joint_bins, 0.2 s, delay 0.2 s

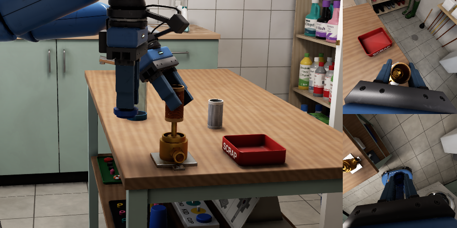R joints -9 13 101 0 -114 -169, 497 -153 196, 0 0 -100, -4 -100 0, 25. L joints -9 0 98 10 -59 164, 562 107 139, 59 -25 -77, -39 -92 0, 43. Torso joints 845. Base. Camera 669 -1082 408, -10 96 -24, 99 11 3

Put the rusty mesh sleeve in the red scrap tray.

128 128 128 128 128 128 38 131 139 132 128 114 129 106 128 128 128 128
